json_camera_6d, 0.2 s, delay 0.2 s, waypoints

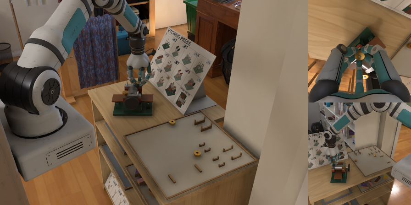R -70 -95 1448, 0 84 55, -16 54 -82, 22, tips 0 -19 146, 18 -6 147, 11 15 147, -12 15 147, -18 -5 147. Base. Camera 842, -1 -83 -55
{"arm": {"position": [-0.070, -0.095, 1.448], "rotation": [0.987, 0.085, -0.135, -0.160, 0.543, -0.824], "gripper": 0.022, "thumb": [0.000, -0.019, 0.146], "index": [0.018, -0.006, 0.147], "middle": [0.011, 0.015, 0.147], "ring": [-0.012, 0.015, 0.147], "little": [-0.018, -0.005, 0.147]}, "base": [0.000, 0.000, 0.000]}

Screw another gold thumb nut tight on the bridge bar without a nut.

{"arm": {"position": [-0.070, -0.095, 1.448], "rotation": [0.961, -0.156, 0.230, 0.277, 0.525, -0.805], "gripper": 0.026, "thumb": [0.000, -0.020, 0.146], "index": [0.021, -0.008, 0.146], "middle": [0.012, 0.018, 0.146], "ring": [-0.013, 0.017, 0.147], "little": [-0.020, -0.007, 0.146]}, "base": [0.000, 0.000, 0.001]}
